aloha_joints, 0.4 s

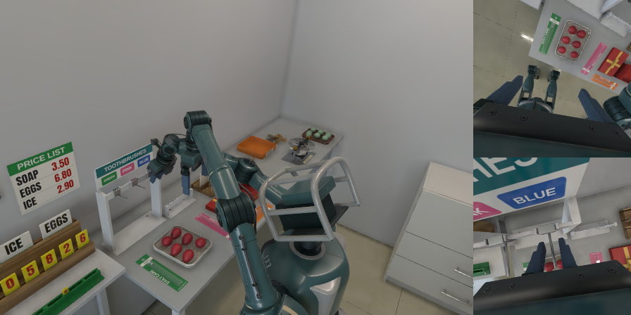R joints 106 17 -84 43 78 -88 -144, 689 -204 265, 42 -8 -90, -18 -98 0, 26. L joints 151 -14 -135 39 -12 110 -138, 415 -43 437, 0 0 -100, 0 -100 0, 110. Torso joints 296. Base. Camera -9 734 1040, 31 -81 -50, -92 -39 8
[2.634, -0.253, -2.356, 0.681, -0.202, 1.920, -2.411, 1.00, 1.852, 0.296, -1.468, 0.750, 1.359, -1.538, -2.519, 0.24, 0.296, 0.000, 0.000, 0.000]

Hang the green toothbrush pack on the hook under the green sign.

[2.673, -0.236, -2.337, 0.727, -0.193, 1.915, -2.392, 1.00, 1.867, 0.340, -1.459, 0.853, 1.362, -1.573, -2.465, 0.24, 0.296, 0.000, 0.000, 0.000]
